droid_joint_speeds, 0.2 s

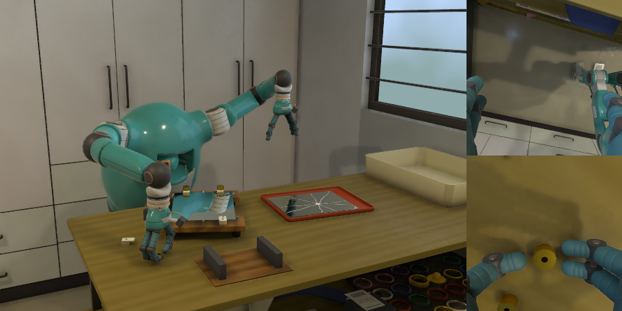R joints 119 63 -94 51 -74 84 -106, 668 -367 6, 0 -1 -100, 48 -88 1, 34, tips 0 -26 130, 12 25 131, -12 25 131. L joints 127 137 -70 127 -61 109 -67, 270 450 171, -1 0 -100, 0 -100 0, 126, tips 0 75 145, 12 -74 147, -12 -74 147. Torso joints 341. Base. Camera 1829 -1001 640, -77 59 -26, 61 79 0

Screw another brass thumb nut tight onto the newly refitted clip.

[-0.02, -0.01, 0.00, 0.00, 0.00, -0.02, 0.00, 0.73, 0.000, 0.000, 0.000, 0.000, 0.000, 0.000, 0.000, 0.000, 0.000, 0.00, 0.00, 0.00, 0.00, 0.00, 0.00, 0.00, 0.00, 0.000, 0.000, 0.000, 0.000, 0.000, 0.000, 0.000, 0.000, 0.000, 0.000, 0.000, 0.000, 0.00]
